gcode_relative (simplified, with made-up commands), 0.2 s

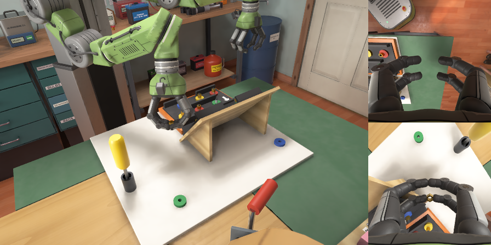R 460 -271 121, 12 -29 -95, -92 -38 0, 0, tips 18 -9 130, 18 4 130, -18 13 131, -18 -13 131. L 507 242 157, 0 0 -100, 51 86 0, 30, tips 18 23 131, 18 -23 131, -18 -22 130, -18 23 131. Base. Camera 778 -715 529, -43 69 -59, 88 48 -7

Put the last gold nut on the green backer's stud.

T1 G91 G1 X-4.6 Y45.9 Z5.7 A-0.2 B0.1 C1.6 S0.0
T1 M100 (index) 0.0 0.6 1.1
T2 G91 G1 X0.0 Y0.0 Z0.0 A0.0 B0.0 C0.0 S29.8
